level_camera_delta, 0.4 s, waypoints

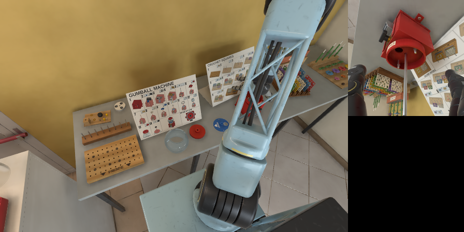R 488 727 728, 31 85 42, -80 -1 61, 152, tips 0 -92 176, 30 122 160, 0 91 178, -30 124 157. Base. Camera 921, 0 80 60, 100 0 0

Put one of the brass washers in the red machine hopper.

R473480502498495501500t500504500i500504496m500495500r500499501 B500500500
